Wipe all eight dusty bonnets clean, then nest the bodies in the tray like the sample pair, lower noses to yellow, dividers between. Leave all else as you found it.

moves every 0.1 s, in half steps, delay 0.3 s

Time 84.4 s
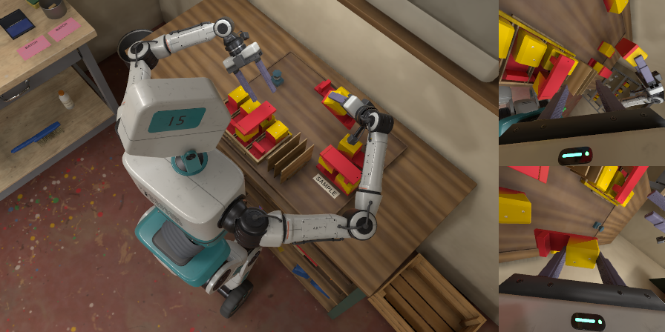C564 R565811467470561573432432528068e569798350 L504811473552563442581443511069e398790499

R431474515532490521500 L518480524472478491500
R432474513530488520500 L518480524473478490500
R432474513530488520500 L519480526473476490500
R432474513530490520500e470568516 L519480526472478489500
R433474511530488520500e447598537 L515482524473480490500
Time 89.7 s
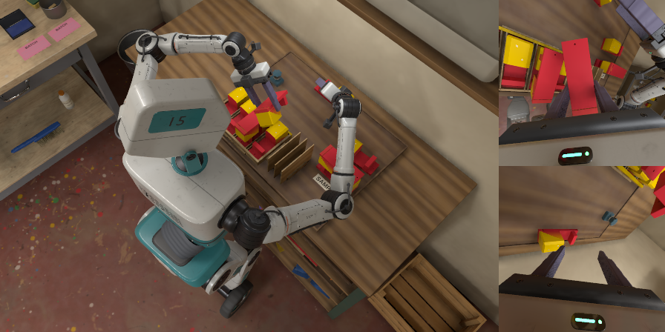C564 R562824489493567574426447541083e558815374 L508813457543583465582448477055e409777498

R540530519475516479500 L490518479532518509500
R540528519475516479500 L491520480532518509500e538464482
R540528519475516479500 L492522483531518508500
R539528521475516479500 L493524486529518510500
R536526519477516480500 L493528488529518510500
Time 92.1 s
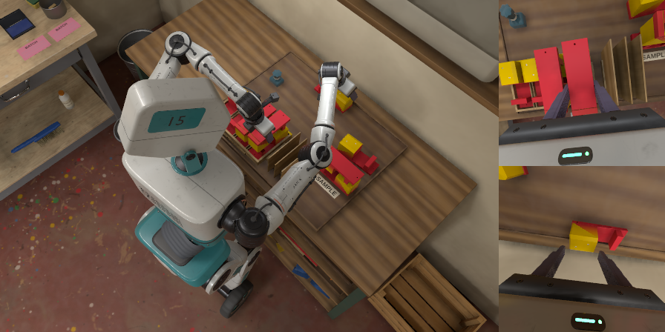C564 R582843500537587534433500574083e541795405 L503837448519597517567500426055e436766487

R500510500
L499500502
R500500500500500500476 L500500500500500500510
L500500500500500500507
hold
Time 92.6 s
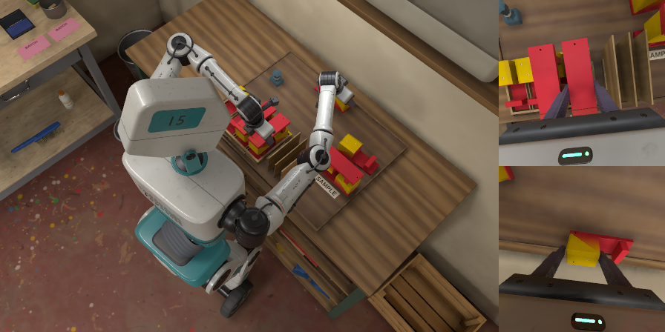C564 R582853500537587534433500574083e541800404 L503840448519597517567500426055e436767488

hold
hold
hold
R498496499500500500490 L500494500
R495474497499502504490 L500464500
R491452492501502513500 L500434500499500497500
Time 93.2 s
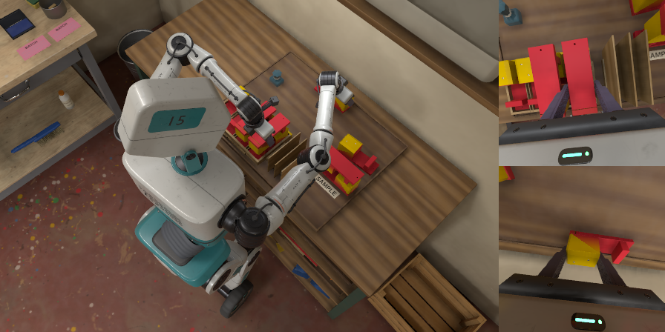C564 R582853500537587534433500574068e541800404 L503840448519597518567500426062e436767488

R479446481504504524500e517488489 L503432499493502486500
R466458471504508534500e522498481 L510446499485506476500
R461468468502510537500 L512454503482508469500
R460470467504508538500 L514456504480508468507
R459470464504508538500 L516456505480508468500
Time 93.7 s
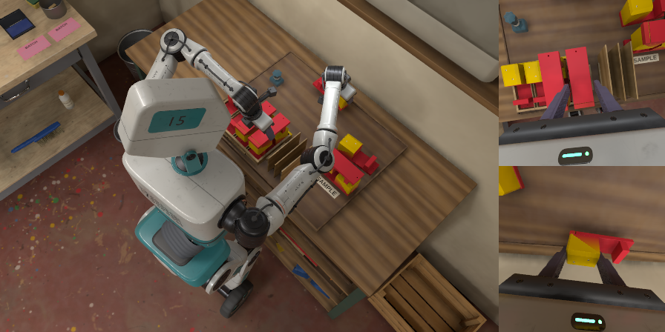C564 R579844497526590534435490576068e543797403 L504828448527595514566492425062e432763488

R457472463504508538500 L518454509480508468500
R458470465504508538500 L517456511480508468500
R458470465504508538500 L517456511480508468500
R459470464504508538500 L516454513480508468500e437534509
R459470464504508538500 L516454513480508468500e439532506
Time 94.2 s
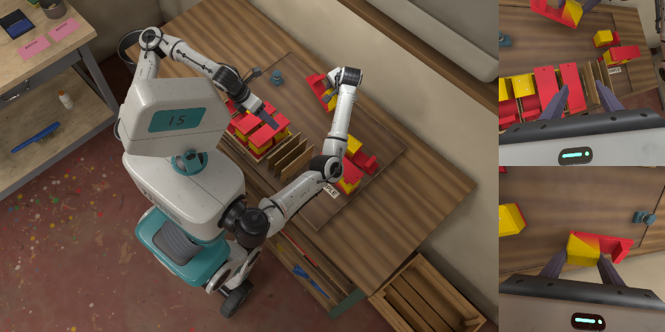C564 R568836487496593537450467580068e549799396 L508816450554584494553460425069e413770496

R458470465504508538500 L517454514481508466500
R458468465504508538500 L516456513480508468500
R458470465503508540500 L515454514480508468500
R461468465503508540500 L515452514481508466500
R461466465504508538500e511528464 L513452516481508466500
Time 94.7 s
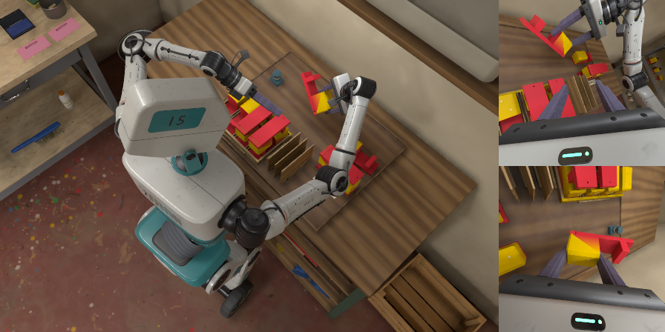C564 R557827477468585541471449581068e554804388 L513803453575561476531434431069e396780499

R461466465502508537500e512526460 L513456516482506469500
R461466465504508538500e512526456 L508472510489504481500
R463466466504508538500e509530453
R464464464504508538500
R463464466504506538500 L501500498
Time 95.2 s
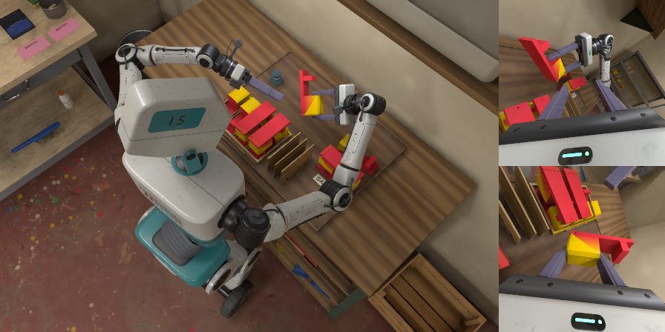C564 R546819468444568547497441581068e557812379 L516791457587532462505418443069e387791498

R463464466504506538500
R464464467504508538500
R465464465505508537500
R465464465505508537500
R465462465504508538500
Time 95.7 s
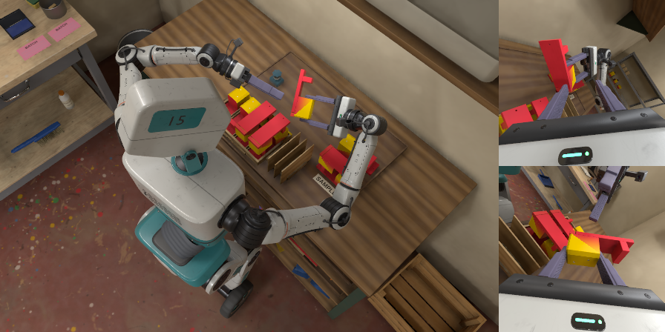C564 R536809458428543554525443578068e557822368 L516791457587531461504418443069e387792498

R469466468505506537500
R483478479505502522500
R494492494502500508500
hold
hold
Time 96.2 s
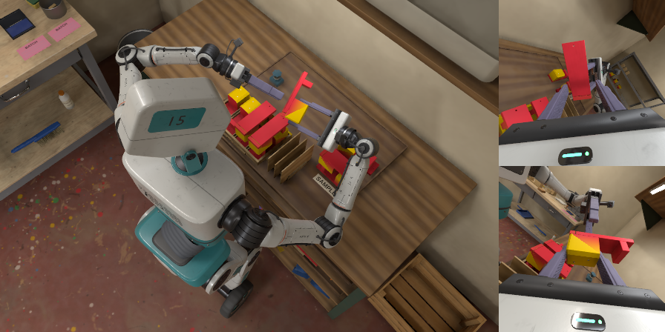C564 R527800449423515561549452573068e552835356 L516791457587531461504418443069e387792498

L526508486500498500500
L551516476501498503500
L558520473
L549518480e548496503
L528510487
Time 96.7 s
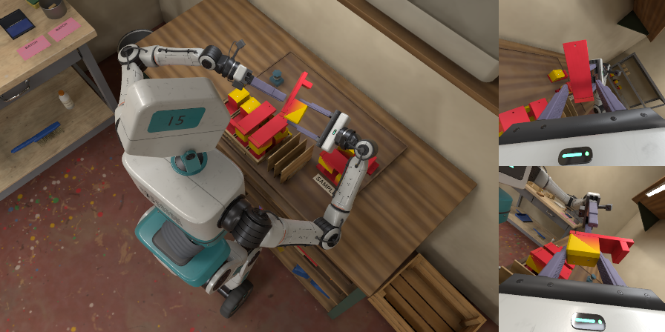C564 R527799449422514561549453573068e551836356 L520792455587531462504418443069e389792498

hold
hold
L499500502500500500476
hold
hold
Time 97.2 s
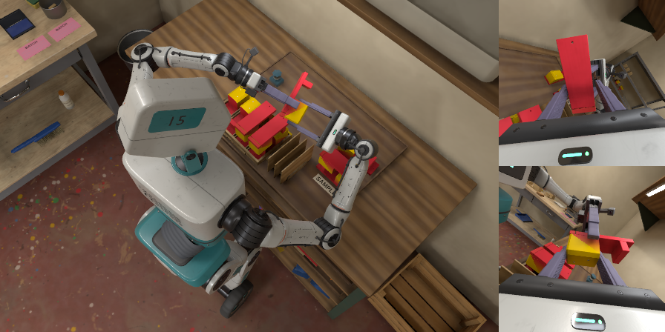C564 R527799449422514561549453573068e551836356 L528795451587532462505418443069e400791499

hold
hold
hold
R500502500500500500515
hold
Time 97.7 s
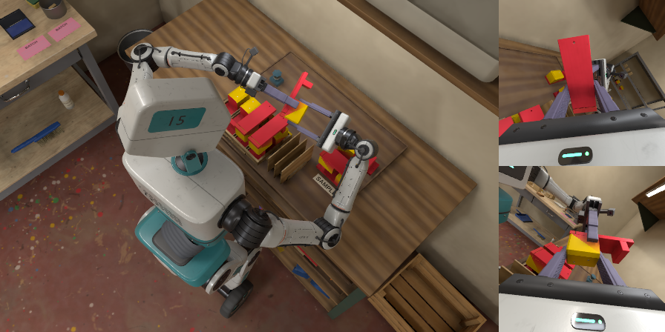C564 R527799449422514561549452573068e551836356 L528795452587532462506418443055e400791499

hold
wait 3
R504500498 L496498502
R529510488498502499500 L475492512501498503500
R556522479493504496500 L450488522503498507500
R566532486483506494500 L440496526507500519500
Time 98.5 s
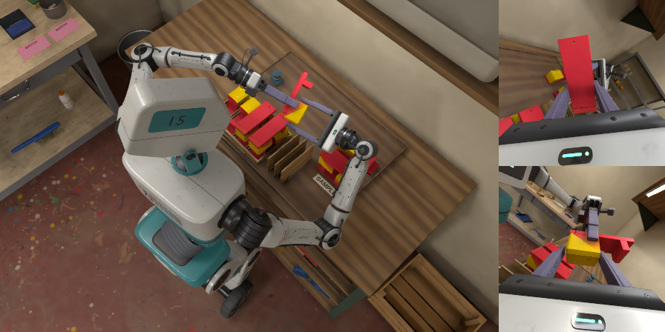C564 R527799449422514561549452573083e551836356 L528795451587532462505418443055e400791499

R564538497472510489500 L445506526512498529500
R564542504467514485500 L449514524513498535500
R564542504467514485486 L447516523513498535500e492454497
R563542505467514485500 L446518524513498535500
R563542505465514484500 L445518526513498535500
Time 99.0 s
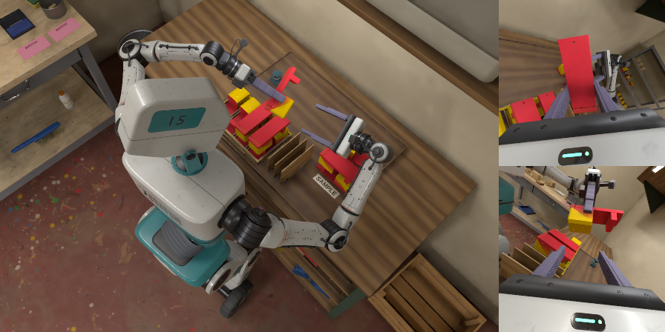C564 R542807447427529562551461577083e555830352 L515795458581548466520424438055e392787499

R563542505466514483500 L446518524513498535500
R563544503468514484500 L446520524513496535500
R563544503467514485500 L446522524513496535500
R562546504467514485500 L446524524513498535500
R557548504468514484500 L447528523513498535500e514474497
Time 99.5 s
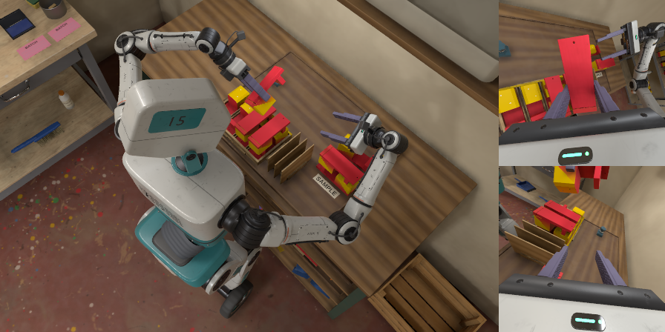C564 R560819448441557557556478580069e562819355 L501800464561575475543442431055e391777498

R554552502468514484500 L450532522513498535500e517472497
R546558499467514485500 L454536520513498535500
R534558499469512485500 L457542518513498535500
R520536499480508490500 L466546516513498535500
L472550513513498535500
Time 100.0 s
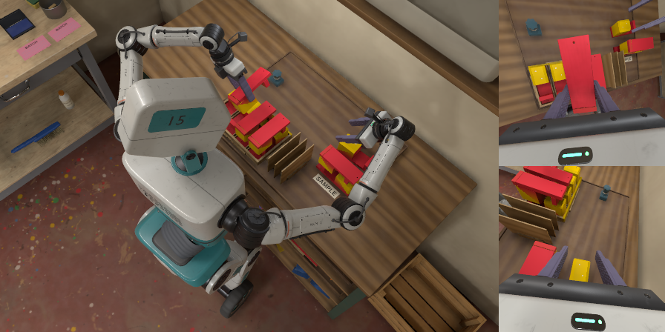C564 R575832448457580542564495576069e564808363 L486808470533593487560468426055e394769497

R500502500 L480560509512498529500
L488568504509498523500
L493576503506498513500e517522504
L500574500e504526505
L500544500e495516504
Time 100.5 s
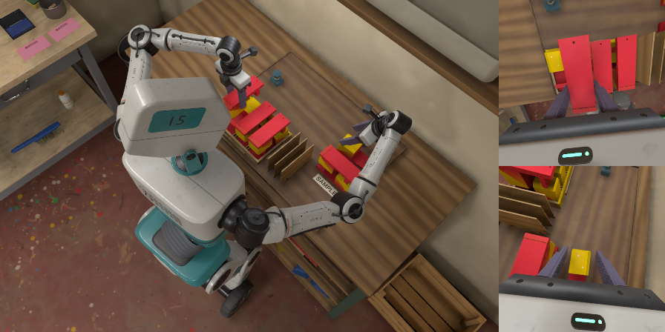C564 R579839448463587534568500573069e564806367 L478822474503600499567497426055e405768497

L500514500
hold
hold
R500530500 L501512498
R500560500 L499526497
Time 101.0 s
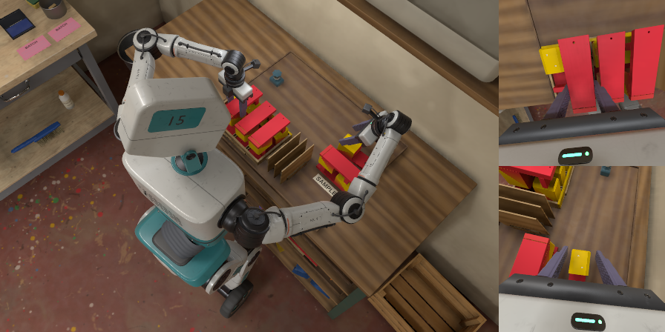C564 R579839448463587534568500573069e564806367 L478835474500600500567500426055e407772498

R501568498e490536493 L498528499
R500556500 L500520500
R497532501 L500510500
R500510500
hold
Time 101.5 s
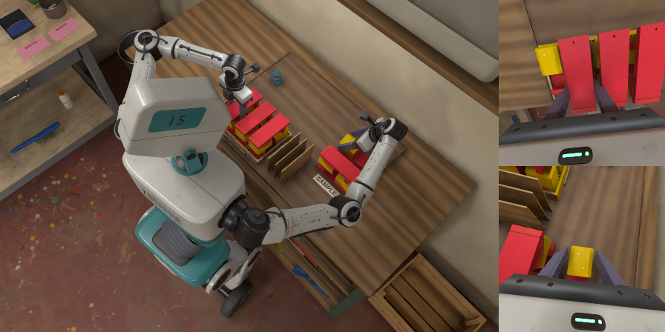C564 R579850448463586534568500573069e563811366 L478840474500600500567500426055e407775498

R501498498500500500476 L500500500500500500510
L500500500500500500507
R500500500
hold
hold
hold
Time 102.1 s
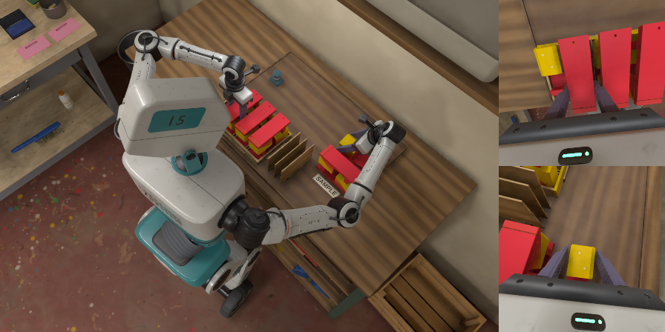C564 R579853448463587534568500573059e562813365 L478841474500600500567500426055e407775498

R500494500500500500490
R500466500
R500434500503500499500
R496422502513496499500
R491424503526492500500
R482430502532492502500
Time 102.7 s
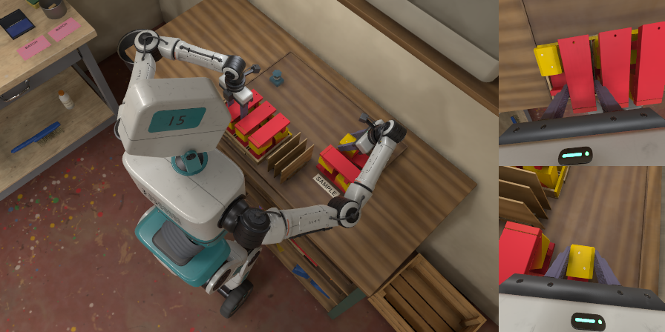C564 R579850448463586534568500573055e563811366 L478841474500600500567500426062e407775498

R474436500534492503500
R464442496534490503500
R458448494535490501500 L500494500
R451452494537490502500e488540456 L500464500
R446456491536490504500e483544460 L501434498498500499500
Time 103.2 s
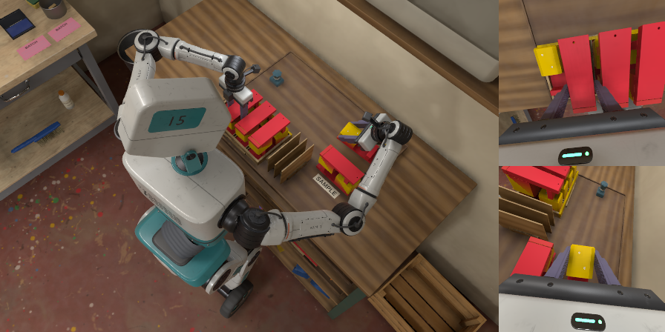C564 R575830449460577551564483575055e564811358 L478841474500600500567500426062e407775498

R443460489534490503500 L511436490486498493500
R443464489535490501500 L521456483472494489500
R440468489535488501500 L528470480465492487500
R439470487535488501500 L532474476464494486507
R439470487535490501500 L534474474464494486500
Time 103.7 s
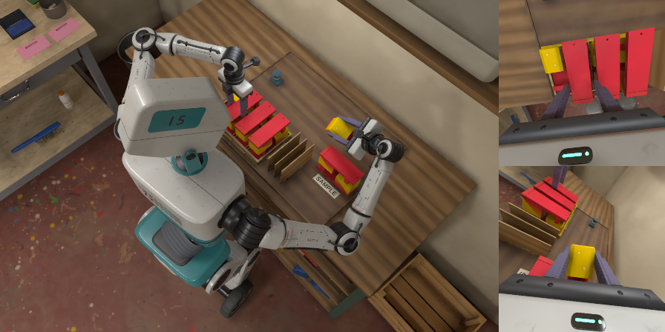C564 R562818446454556569558460571055e561822346 L479830473502600496568495426062e406772498

R439472487536490504500 L535474475465492484500
R438472486536488504500 L535474475465492484500e496518502
R438472486535490501500 L534474477464494486500
R439472484535490501500 L534472477464494486500
R439472484535490501500 L536472478465492484500
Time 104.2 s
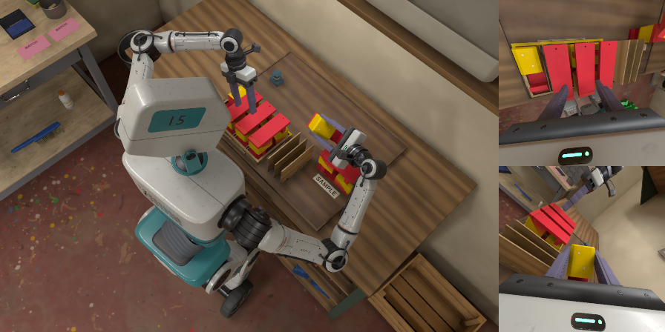C564 R545809443447530579552438559055e553834336 L488822467516592464569463438069e404777499

R439470484535490501500 L536472478467492485500
R438472481535490501500 L534472477465494487500
R438472481535488501500 L534472477464494486500
R438472481535488501500 L536472478465492484500e498530499
R438472481535490501500 L535470480465492484500
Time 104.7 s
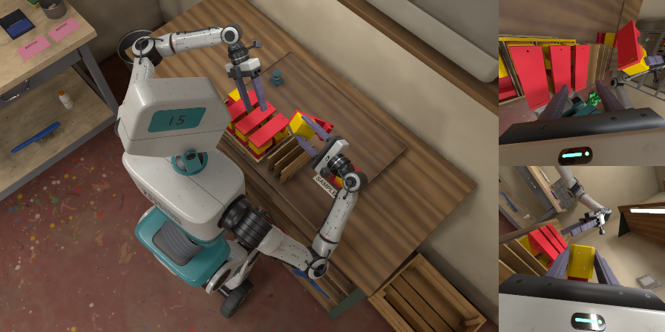C564 R528802439439503579549422540055e539847335 L497814460531572438566437459069e403785499

R445474481532492502500 L535470480464492486500
R467484488519494500500 L535470480464494486500
L535470482465494484500
R498500499 L535468482465492484500e516566487
L530470484467494485500e518574480
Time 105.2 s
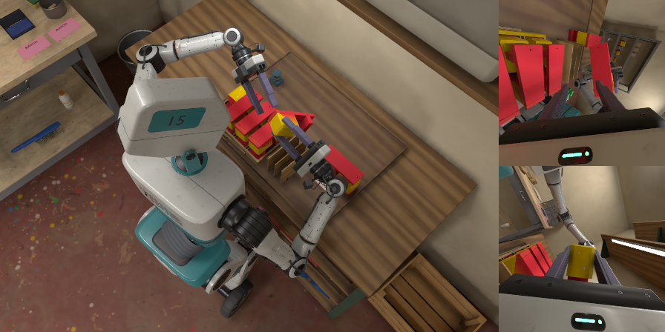C564 R512794433433477570548414517055e523857338 L507806455544543421558419488069e405794499

R499500502502500501500 L518482490479496491500e512548486
L507494497e503516495
R500500500
hold
hold
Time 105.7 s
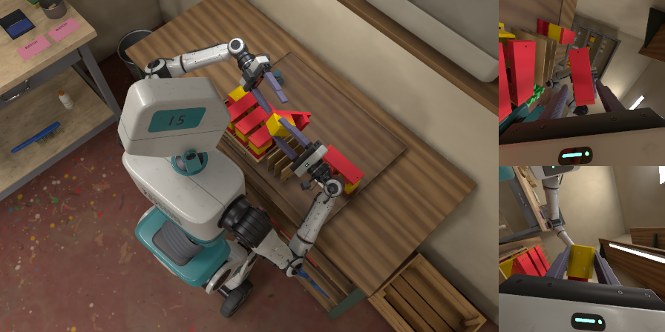C564 R511794433432475569547413516055e522857339 L515799451551513415547413515069e408809495

hold
hold
L499502497
hold
L500502500
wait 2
L510498471
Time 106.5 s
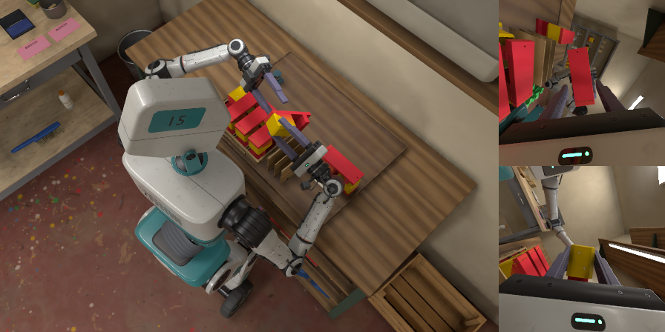C564 R511794433432475569548413515055e522857339 L515799450552513415547413515069e408809495

L518498443
L520500437
L517500449
L511500469
hold
hold
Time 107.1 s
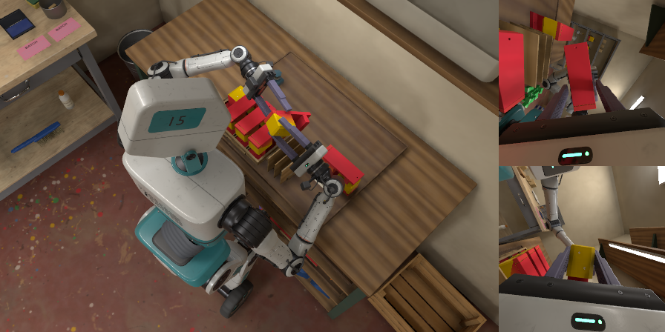C564 R511794433432475569548413515055e522857339 L518799441551513415547413515069e411811494

L499500502500500500476
hold
hold
hold
hold
hold
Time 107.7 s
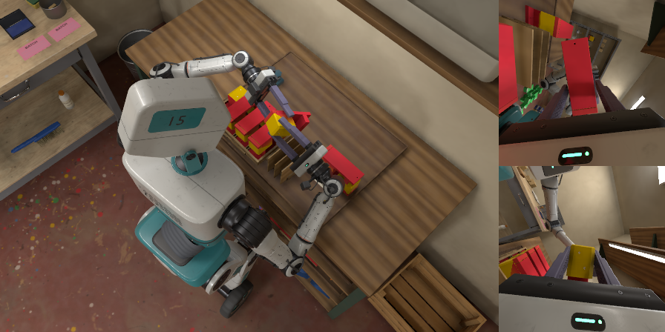C564 R511794433432475569548413515055e522857339 L519799437551513415547413515066e412811494

R500500500500500500514
hold
hold
hold
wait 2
R502500494
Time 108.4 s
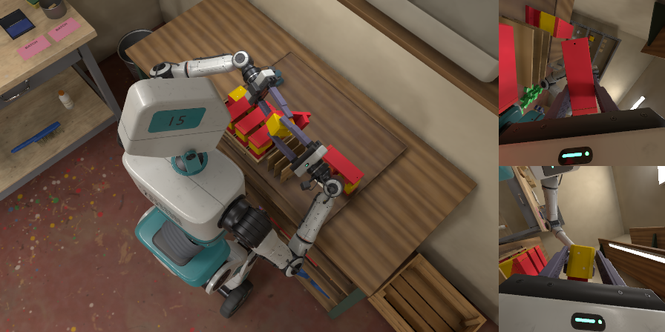C564 R511794433432475569548413515069e522857339 L519799437551513415547413515055e412811494

R510500471498500499500
R518504447496498495500 L498500503
R523510450489496483500 L490500527502500501500e487488506
R525518469484494473500 L478502552508500503500
R525522480480494468500 L467504557520500506500
R527524484479494470460 L461508546532502509500
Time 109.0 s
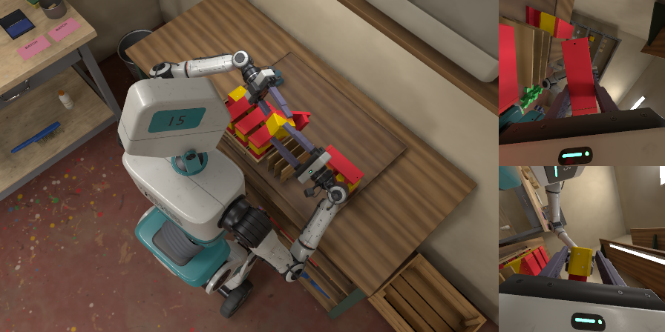C564 R513795425431479569545412518069e523857334 L519800438551514415547413515055e412811494

R528526483479494470460 L456508538537502510500
R530526484479494467460 L453510539537502510500e472446513
R531526485479494467500 L453510539537504510500e472446510
R531526485479494470466 L452510538537504510500
R531526485479494470500 L453510539537502510500
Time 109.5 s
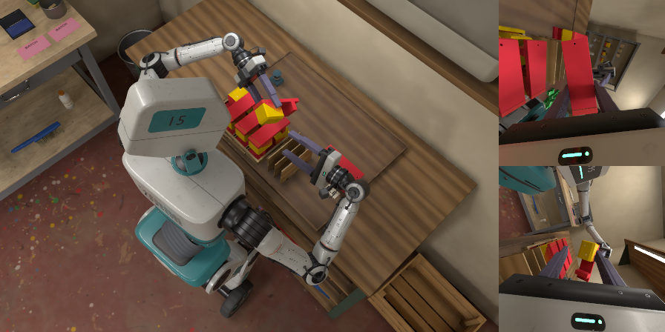C564 R521801420426512566517409537065e540845330 L509801451549537421553416493055e406801497

R534526484480494468500 L452508540537502510500
R534526484480494468500 L452506540536502511500
R534524484480494468500e539432487 L450506539536502511500
R534524484479494467500e540418476 L452506540537502510500
R535524482479494467500e533428486 L452508540537502510500
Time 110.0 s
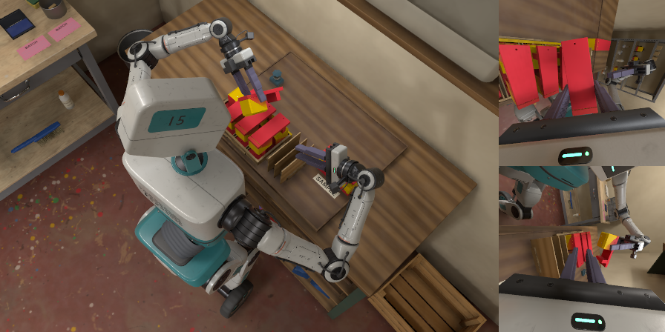C564 R530808416431546555488417554020e554831329 L496804462543567439560429464055e398789499

R537524484479494470500e526436493 L452510540537502510500
R537522484479494470500e521442497 L451510542535502509500
R538522482480496468500e518444502 L451512542534502510500
R535520482482496469500e514452504 L452518540536502511500
R521512490489496481500e508472503 L456524538537502510500
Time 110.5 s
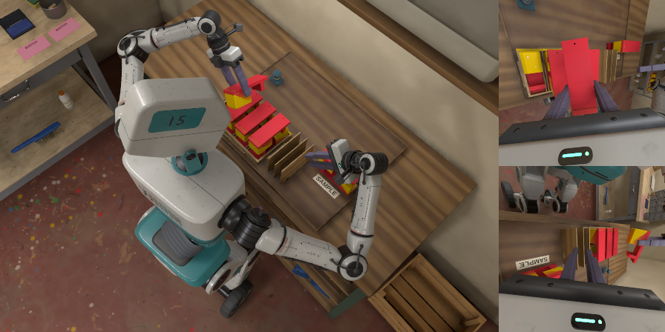C564 R540815411446574539462437567020e563812326 L482806473535587465565451442055e392781499

R507504497 L459528538537502510500
L464536534536502511500
R500500500 L471544529536502511500
L482558520531502508500
L490568512524502506500e496510499
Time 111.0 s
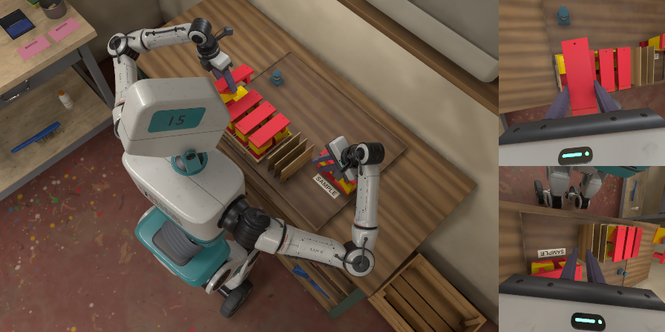C564 R546818408459587529450452572020e566802327 L469814485524597500568483428055e385777497

L494576506514502504500
L499574502
L500548500
hold
hold
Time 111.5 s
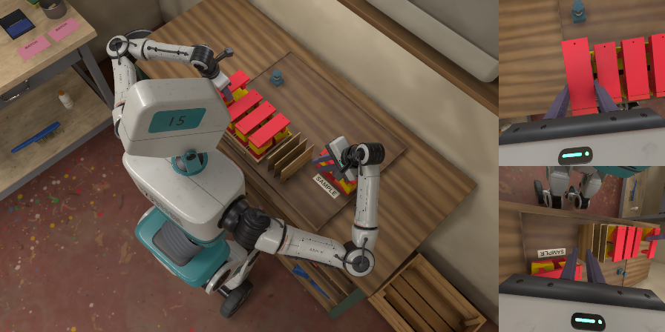C564 R546818408459586529450452572020e566803327 L467831488519596518567500426055e383780497

hold
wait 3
L502498501
hold
L500498500
hold
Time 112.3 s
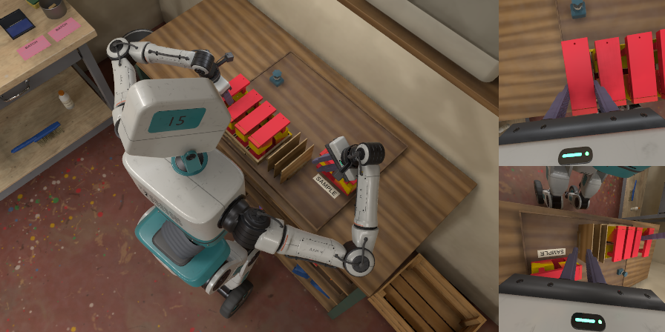C564 R545818408459586529450452572020e566803327 L467835488519597517567500426055e382783497

hold
L498514499
L498528499
L498530499
L500522500500500500510
L501512498500500500507
L500502500
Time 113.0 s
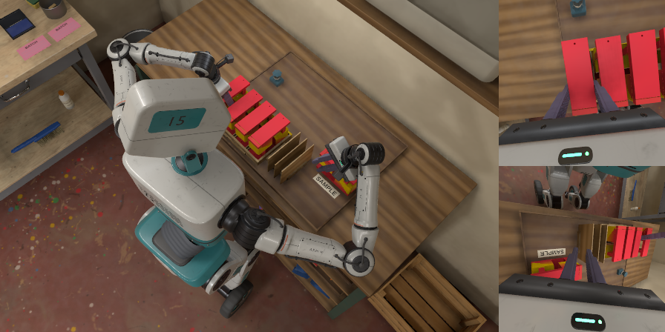C564 R545818408459586529450452572020e566803327 L466838488519597517567500426055e382784497

hold
hold
hold
R498502503498500499500 L500496500
R487510516492498487500e508486524 L500474500
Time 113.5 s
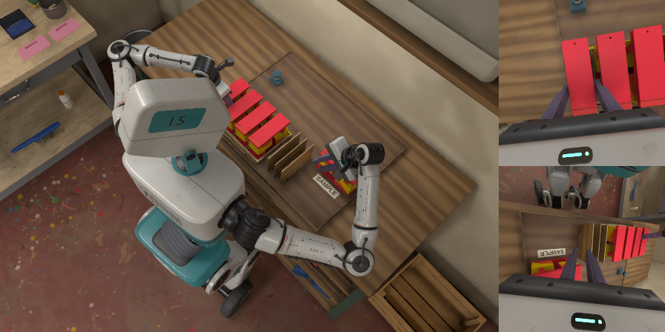C564 R546818408459586529450452572020e566803327 L466841488519597517567500426065e382786497

R474520529485496476500e514474548 L500450500
R470526535483496472500e515468565 L500440500
R470526535481494471500e513466575 L500446500
R470524535481494471500e507460584 L500466500
R469524537481494471500e503456583
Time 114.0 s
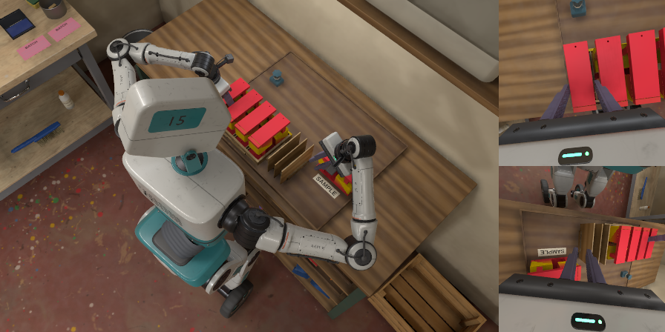C564 R543820412467591524445461574020e568800333 L466835488520596518567500426062e382783497

R470524535483494472500e497452582
R472522532483496475500e492454578
R482512520489498483500e491470551
Re496490517
L501500498
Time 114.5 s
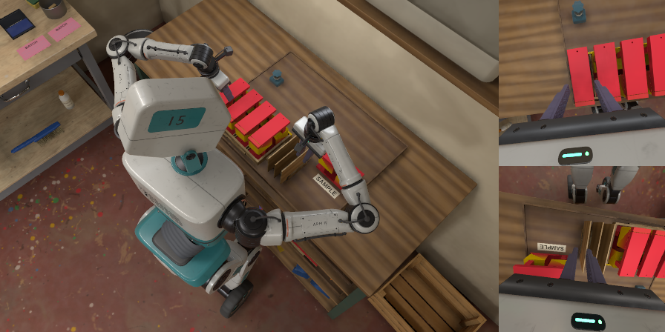C564 R534827421493600505434492574020e569789356 L466827488519597517567500426062e383780497

R501500498
R500502500
R500518500e502494489
R500532500e502494489
R500534500e503500488
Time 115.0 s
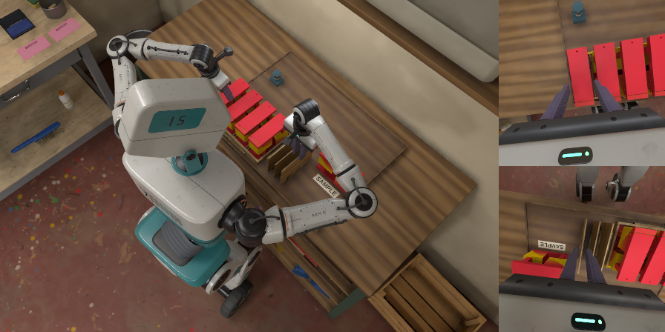C564 R532829424500600500433500574020e568785362 L466827488519597517567500426062e383780497

R498528499e502508494 L500500500
R500518500e502506494
Re501506498
hold
R500500500500500500480
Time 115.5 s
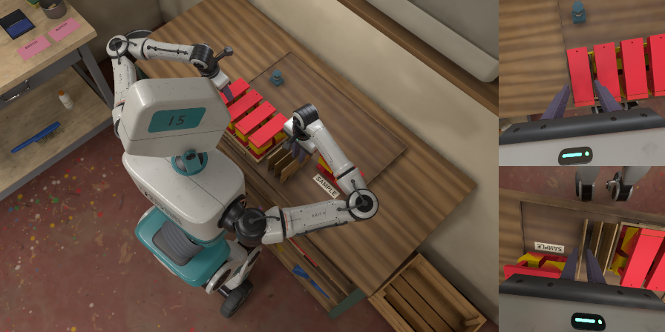C564 R532836424500600500433500574020e568785360 L466828488519597517567500426062e383780497

R500500500
hold
hold
hold
hold
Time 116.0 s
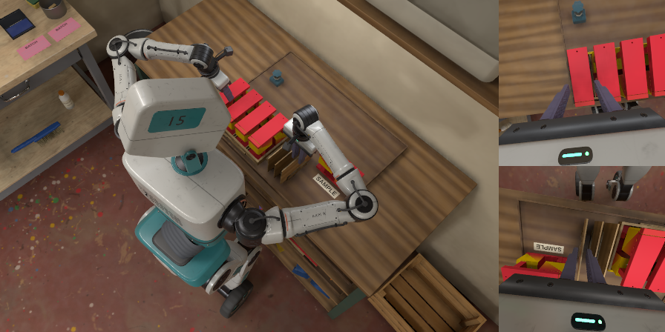C564 R532837424500600500433500574020e568785360 L466827488519597517567500426062e383780497

R500494500 L495498504
R500466500e499464497 L474492521
R500436500e498438496 L451486542
R497412501e492422497 L438484551
R496402502e486414500 L441486547
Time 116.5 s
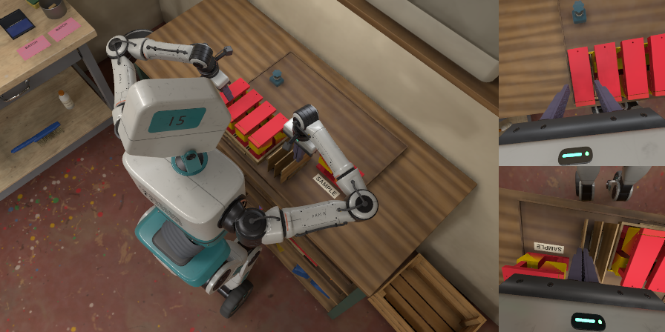C564 R532835424500600500433500574003e568785360 L465827489519597517567500426062e383780497

R491402511e478414507 L464490529
R481406521e472420520 L489496510
R466420537e462422537
R452434555e455434554 L500502500
R443448565e452454569
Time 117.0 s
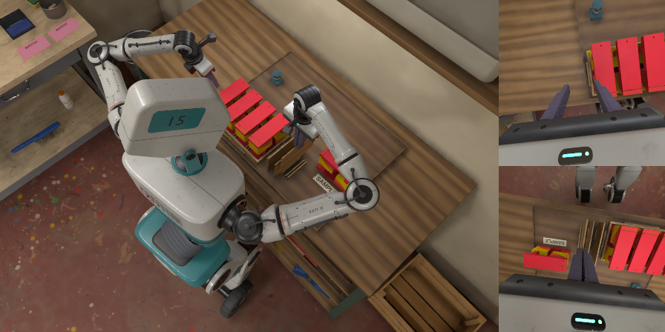C564 R530808426500600500433500574003e564760362 L453824499520596517567500426062e368781492

R438458569e449466574
R437468571e445474574
R434472572e439478572
R433476573e432482571
R434478576e426486569
